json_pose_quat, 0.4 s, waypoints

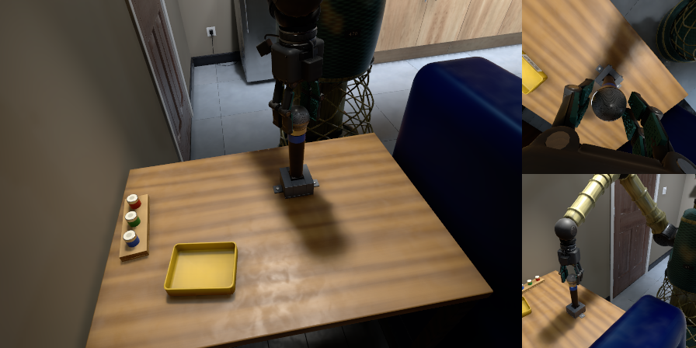R 767 -349 208, 0 0 -100, -45 89 0, 60. Camera 1285 -481 546, -73 7 -68, 16 99 -7
{"arm": {"position": [0.767, -0.349, 0.208], "rotation": [0.002, 0.231, -0.973, 0.000], "gripper": 0.060}}

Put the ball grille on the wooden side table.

{"arm": {"position": [0.768, -0.349, 0.207], "rotation": [0.003, 0.171, -0.985, -0.001], "gripper": 0.039}}
